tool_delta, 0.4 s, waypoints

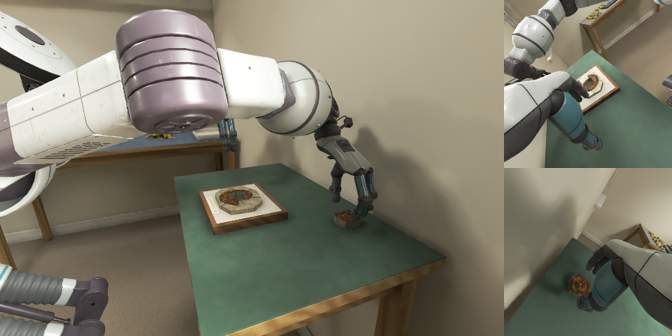R 235 272 558, 0 100 0, 33 0 -94, 67, tips 21 14 153, 30 101 154, 6 102 154. L -102 178 883, 0 100 -1, -26 1 96, 100, tips 21 2 154, 30 -118 155, 6 -118 155. Base. Camera 333, -1 30 95, 100 3 0

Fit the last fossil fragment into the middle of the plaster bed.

R504499513500501499489t500506500i499494500m500494500 L500500500500500500501t500500500i500500500m500500500 B500500500
